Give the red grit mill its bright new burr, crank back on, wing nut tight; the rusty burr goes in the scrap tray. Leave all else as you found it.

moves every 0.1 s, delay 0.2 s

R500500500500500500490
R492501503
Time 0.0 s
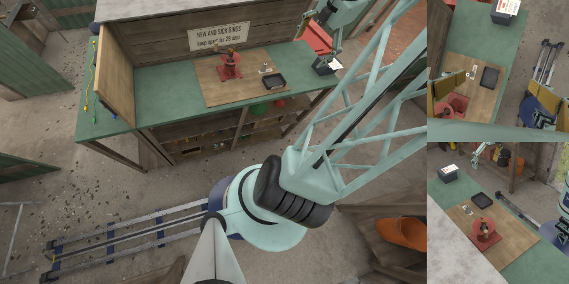C565 R616611419510597523539517410176e574447322

R480501509499501502476
R469501514497501503500
R463502518497501503479
R457502520497501503500
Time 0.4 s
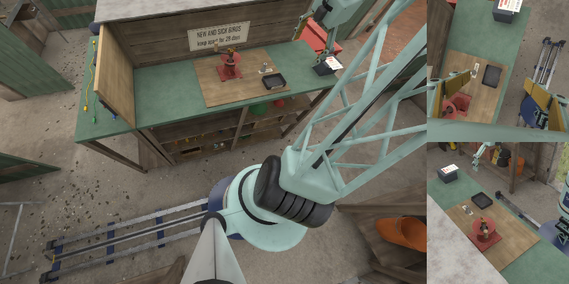C565 R610612422509597522538517409152e572448323

R453502521497502504476
R452502522497502504500
R452503522497502504476
R452503522497502504500
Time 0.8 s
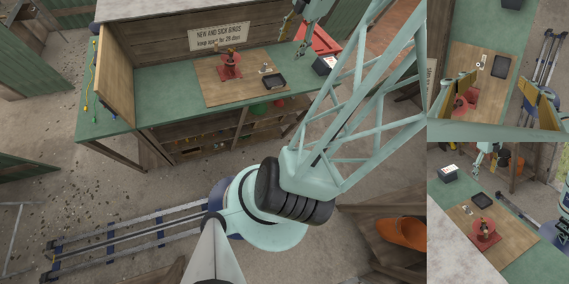C565 R592612430506598517535514407120e566450330

R452503522497502504476
R452504521497502503500
R452504521498502503476
R451505522498502503500
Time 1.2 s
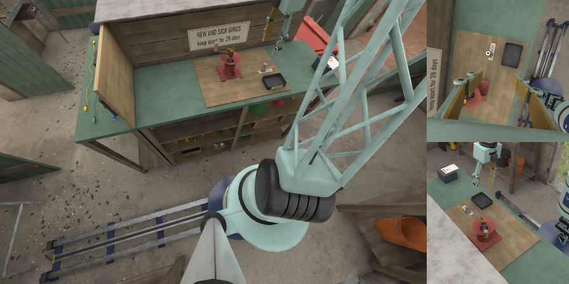C565 R572614440503599511531509406088e558454339

R452505522498503503476
R452506522497503503500
R452506522497503503476
R453508522498503502500
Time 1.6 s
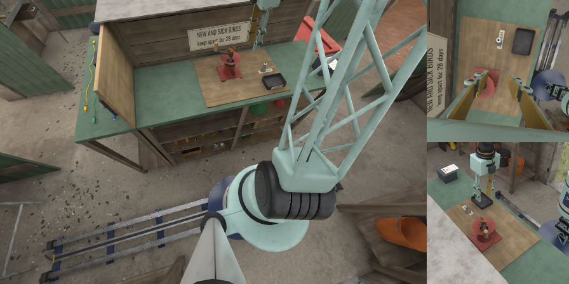C565 R550616450502600506527505404054e547460351

R454509521498504501489
R463512517498503501500
R476516511498502502500
R489513505
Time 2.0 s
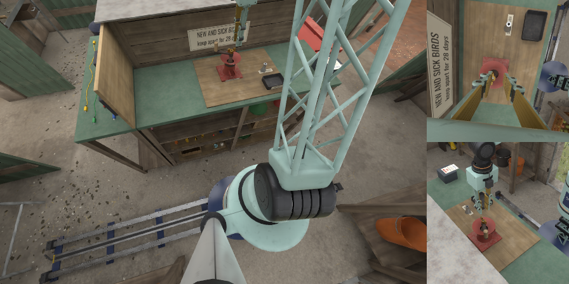C565 R532618458502600501522501402034e540466359

R497506501
hold
hold
R500501501500499500496
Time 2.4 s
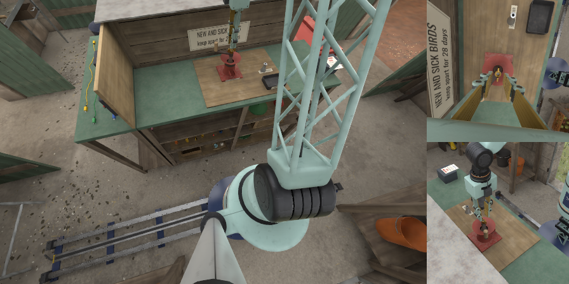C565 R528623460500600500521500402034e537471364

R501507501500497500500
R501514500500496500500
R502516500
R500513500500499500500
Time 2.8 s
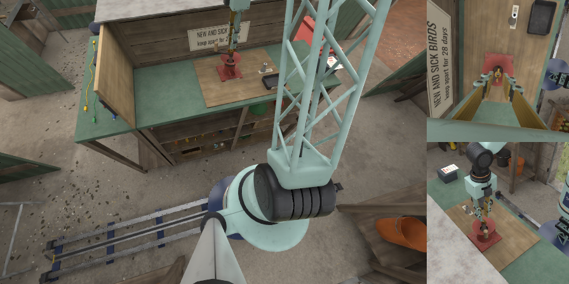C565 R528625460500600500524500403030e537471364

R500508500
hold
hold
R500499500500500500470
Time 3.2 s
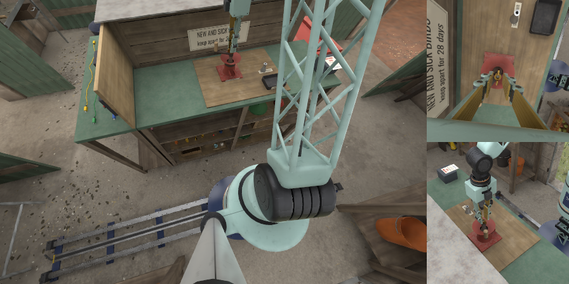C565 R529629460500600500525500403030e537473367

hold
hold
hold
hold
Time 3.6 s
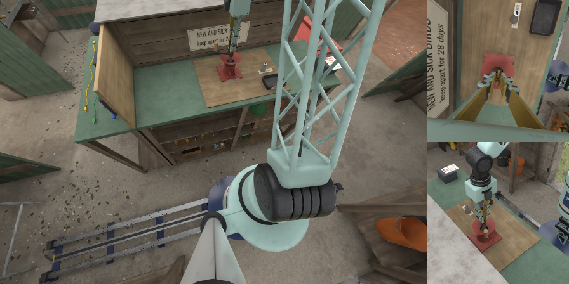C565 R529629460500600500525500403009e537473367

hold
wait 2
R500500499500483500500
R500500499500466500500
R500500499500459500500
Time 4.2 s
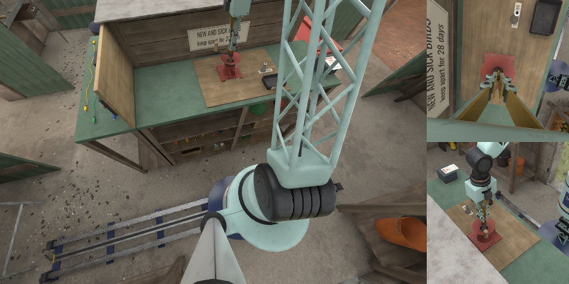C565 R529629460500600500525500403005e537473367

R500500499500459500500
R500500499500458500510
R500500499500468500508
R500500499500485500500
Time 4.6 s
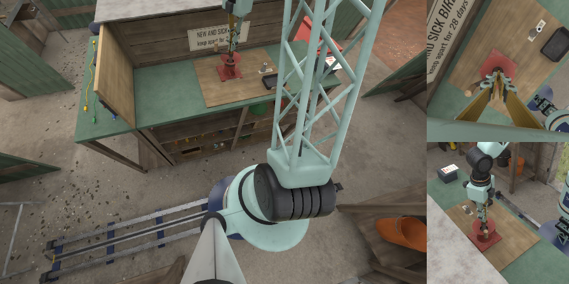C565 R528629460500600500571500429005e537473367

hold
hold
R500496500
R500489500
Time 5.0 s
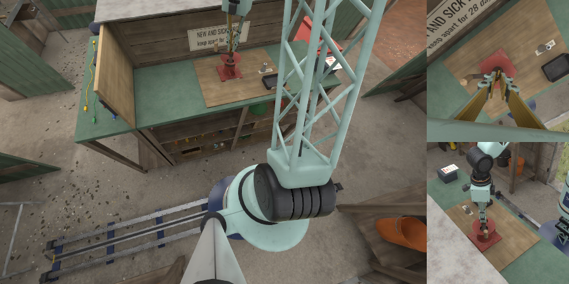C565 R528629460500600500588500453014e537473367

R504486500
R509489498
R515497497
R520503496500500500486
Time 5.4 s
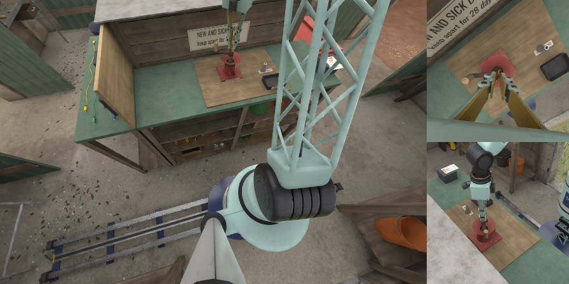C565 R529625460500600500588500452014e537471365

R518508497
R510512498
R501511508500505500500
R497508522500513499500
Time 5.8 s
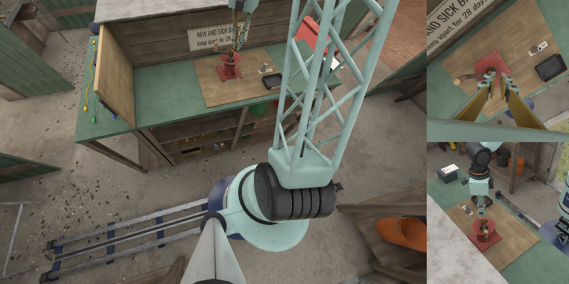C565 R536626458500600500588500452011e541471364

R491504527500518499500
R481502523500520500500
R472499511501520500500
R468499499501520500500
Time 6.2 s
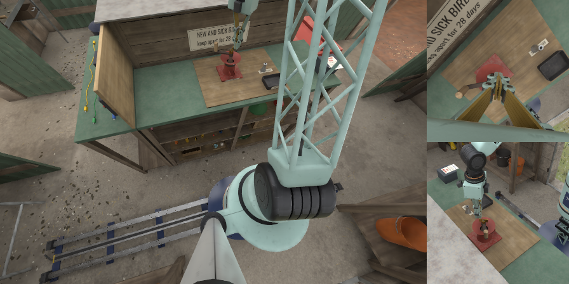C565 R535630465500600500579500439000e540476370

R471500485501519500500
R477500476501519500500
R488499471500519501500
R501499469500520501500
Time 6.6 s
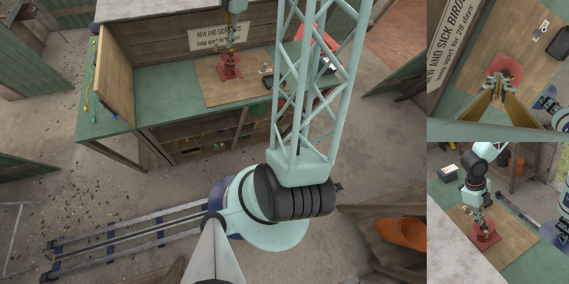C565 R524630466501600500559499419000e534477370

R515499474499520501500
R525499481499519501500
R532499494498519501500
R533500505498520500500
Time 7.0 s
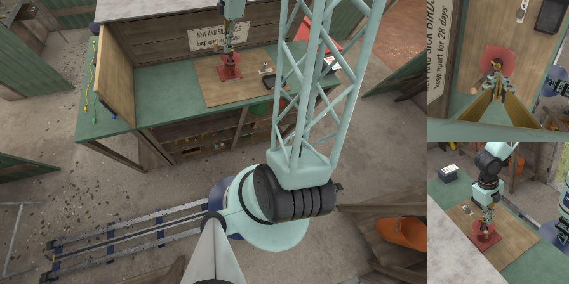C565 R522629454501600501533501406000e534470363

R528501517499520500500
R519501525499519500500
R506500529499519499500
R493500531500519499500
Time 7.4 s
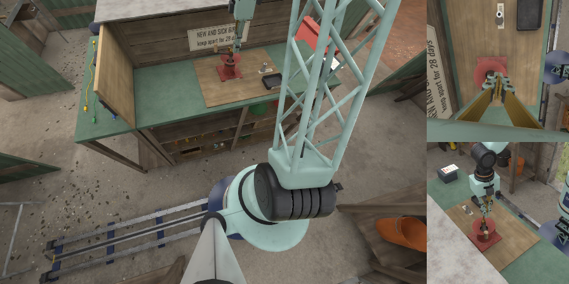C565 R535629455499600500504500400000e541470363

R480500524501520499500
R471500516501520499500
R466500504501519499500
R468500492501519500500
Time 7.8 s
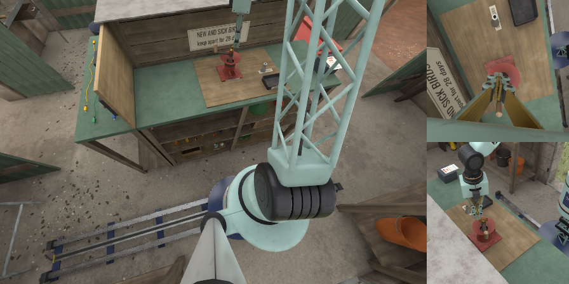C565 R534629466499600499476499403000e540477371

R477499480502519500500
R487499472501520500500
R500499469500520501500
R514499470500519501500
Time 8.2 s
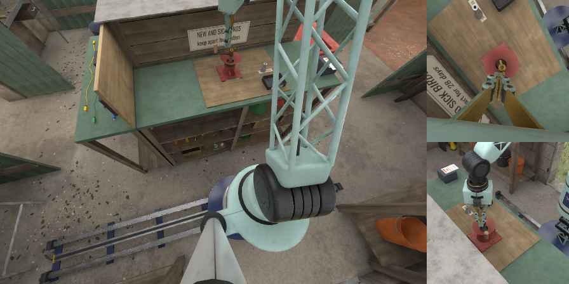C565 R521629463501600500446501416000e532474367

R525499477499519501500
R530499487499520501500
R530500502498520501500
R528501514498519500500
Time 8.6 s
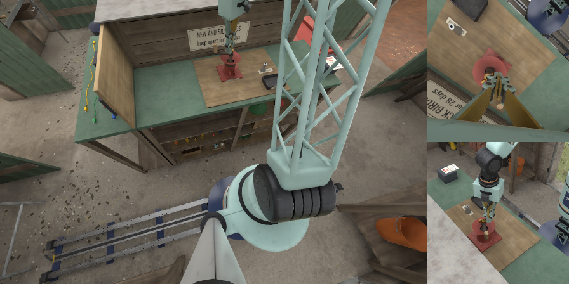C565 R527629452500600501424501435000e537468361

R519501524499519499500
R508501531500520499500
R494500532500520499500
R484500529500519499500
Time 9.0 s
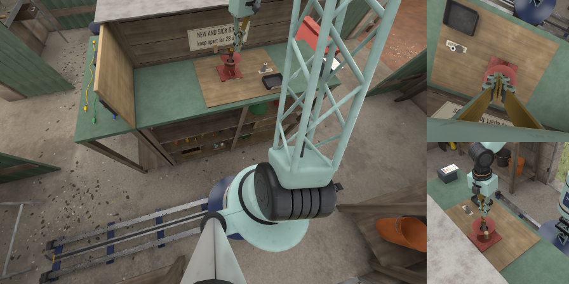C565 R536629457499600500410499456000e541471365

R483500520501514499500
hold
hold
R500500500
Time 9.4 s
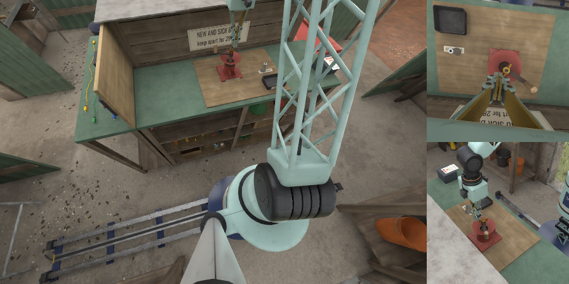C565 R532629469500600499402500482000e538478372

hold
R492500499500505500500
R480499498500513500500
R472499491500518500500
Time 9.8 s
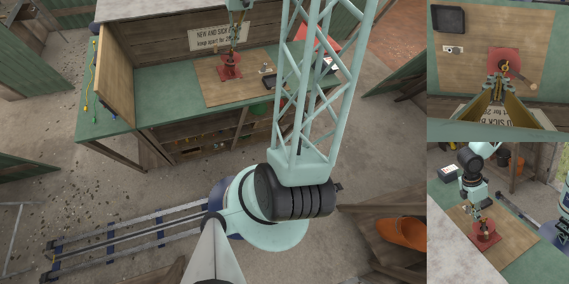C565 R531629469500600500402500482000e538477372

R474500481500520500500
R484500472500520500500
R495499468500520501500
R508499469500520501500
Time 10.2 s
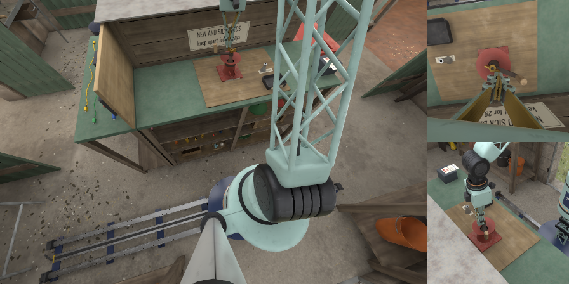C565 R522629465501600500400501505000e533476369

R520499475499519501500
R527500487498519501500
R531500499498520500500
R529500513499520500500
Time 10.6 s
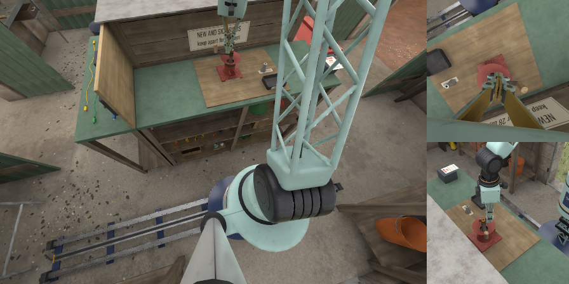C565 R524628453500600502406500533000e535469361

R523500524499519500500
R513500530499519499500
R501501532500519499500
R487500528501519499500
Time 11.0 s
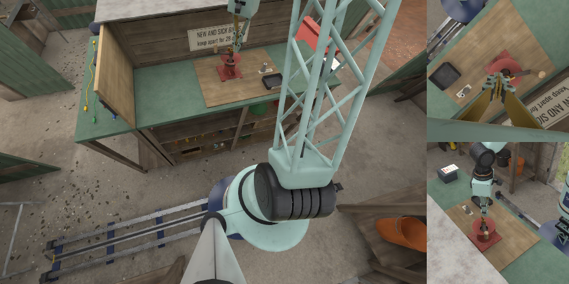C565 R536628457499600500419499559000e541470364

R477500521501520499500
R470500508501520499500
R467500495502519499500
R471499483502519500500
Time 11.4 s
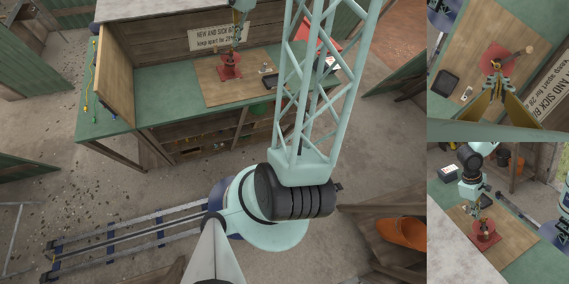C565 R532628468499600499439501579000e539477372

R478499474501520501500
R493499470500520501500
R506499470500519501500
R518500476499519501500
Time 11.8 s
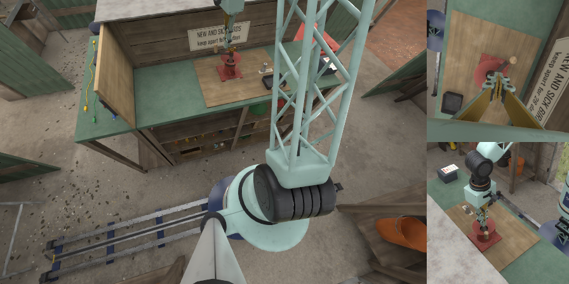C565 R521628463501600500465500593000e532474368

R528500484499520501500
R531500497498520501500
R529499509499519500500
R519495513499514500500
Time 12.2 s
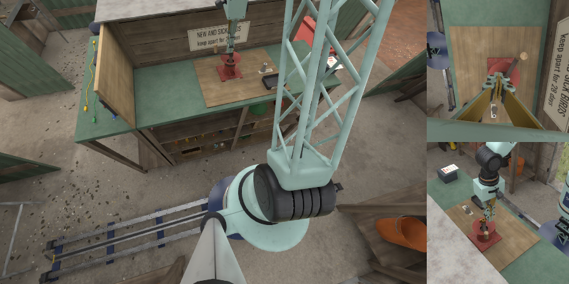C565 R526628452500600501493499600000e536468361

R508488507499507499500
R494485507
R480491514500499499532
R480499515500499499500
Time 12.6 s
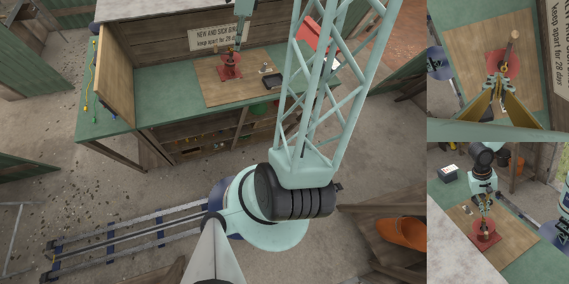C565 R535626455499600500513500599000e541469362

R489501508
hold
hold
hold
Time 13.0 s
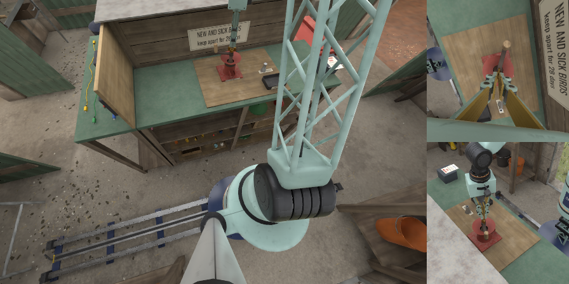C565 R529623460500600499513501599012e537471364

hold
R500504501
R500512501
R500514501
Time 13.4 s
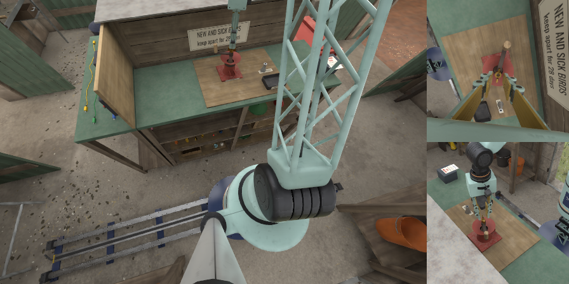C565 R529623460500600500513500599032e537471364

R500509500
R500503499
hold
hold
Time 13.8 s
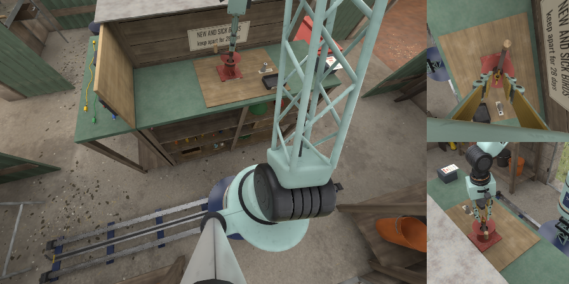C565 R529628460500600500513500599032e537473366

R500500500500500500468
hold
hold
hold
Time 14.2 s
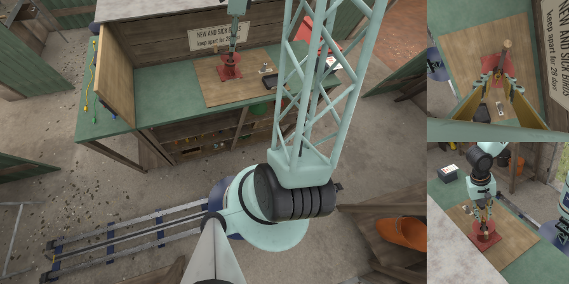C565 R529628460500600500513500599032e537473366

hold
hold
hold
R500499500500489500500
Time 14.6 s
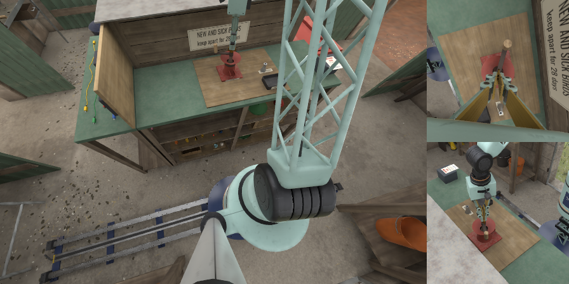C565 R529628460500600500513500599005e537473366

R500499500500473500500
R500498500500462500500
R500498500500459500500
R500498500500458500500
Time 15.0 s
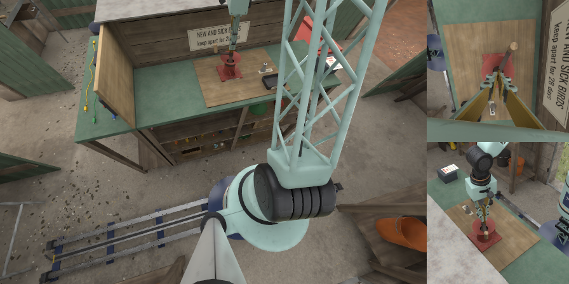C565 R529628460500600500487500599005e537473366

R500498500500458500500
R500499500500458500500
R500499500500459500500
R500499500500472500500
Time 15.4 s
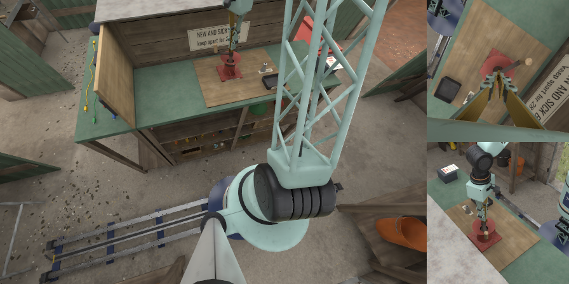C565 R529627460500600500432500574005e537472366

R500499500500489500500
hold
R500500500500500500500
hold
